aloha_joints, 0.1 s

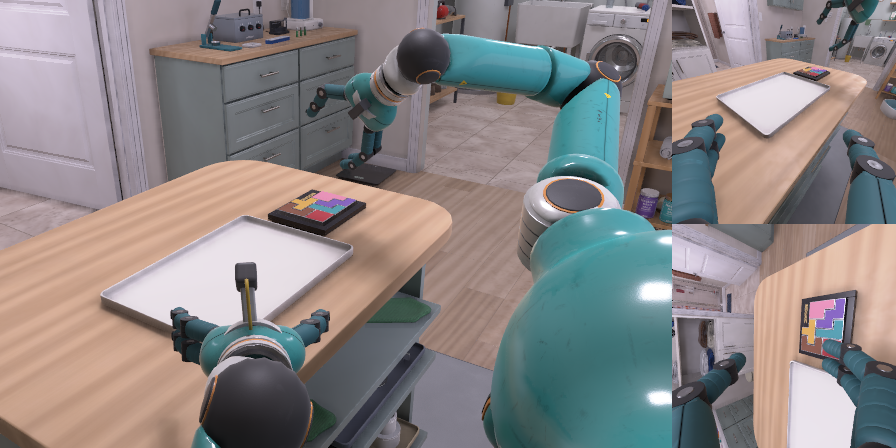R joints 116 129 -61 134 -104 83 55, 440 -479 169, 63 -42 -65, -67 13 -74, 84, tips 0 -51 146, 12 50 146, -12 50 147. L joints 70 44 -20 142 60 -67 110, 419 -36 96, 36 -87 -34, -93 -38 -2, 126, tips 0 75 145, 12 -74 147, -12 -74 147. Torso joints 354. Base. Camera 216 456 461, 20 -88 -43, -97 -23 1
[1.225, 0.761, -0.341, 2.475, 1.052, -1.170, 1.919, 1.00, 0.000, 0.075, 0.145, 0.012, -0.074, 0.147, -0.012, -0.074, 0.147, 2.025, 2.244, -1.059, 2.340, -1.810, 1.441, 0.963, 0.67, 0.000, -0.051, 0.146, 0.012, 0.050, 0.146, -0.012, 0.050, 0.147, 0.354, 0.000, 0.000, 0.000]

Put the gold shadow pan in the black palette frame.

done
